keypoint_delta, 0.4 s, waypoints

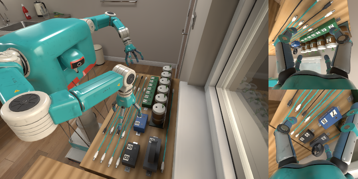R -53 496 407, -1 100 1, 96 2 -27, 107, tips 0 -60 123, 97 0 108, 0 60 124, -97 0 108. L -11 496 887, 34 80 -49, 31 39 86, 107, tips 0 60 123, 60 0 123, 0 -60 123, -60 0 123. Base. Camera 672, -2 66 75, 100 4 0

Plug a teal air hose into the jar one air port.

R499570499528501494476499510t500510500i500500501m500482499r500500501 L498518500492490478508510522t500490500i485500500m500515500r515500500 B500500500
